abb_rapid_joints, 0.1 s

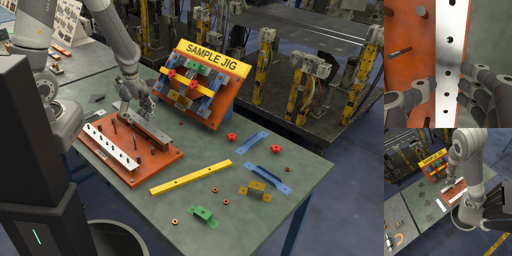R joints 31 18 -12 141 5 22 -18, 315 -229 93, 3 -3 -100, 78 -63 4, 34, tips 0 -31 175, 30 27 178, 0 27 178, -30 27 178. Torso joints 839. Base. Camera -686 -563 812, 80 8 -60, 11 -99 1
MoveAbsJ [30.6,17.8,-11.9,141.4,4.9,22.4,-18.5], vmax, fine, tool0;
g_MoveTo 34.0;
Set_thumb [0.0,-30.7,175.2];
Set_index [30.3,26.7,177.7];
Set_middle [0.0,26.6,178.0];
Set_ring [-30.3,26.7,178.2];
Set_torso [839.1];
Set_base [0.0,0.0,0.0];

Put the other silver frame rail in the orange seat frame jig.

MoveAbsJ [27.5,18.7,-14.0,141.6,3.0,21.3,-15.0], vmax, fine, tool0;
g_MoveTo 19.5;
Set_thumb [0.0,-8.7,167.1];
Set_index [30.3,14.5,174.4];
Set_middle [0.0,12.9,174.0];
Set_ring [-30.3,13.9,174.5];
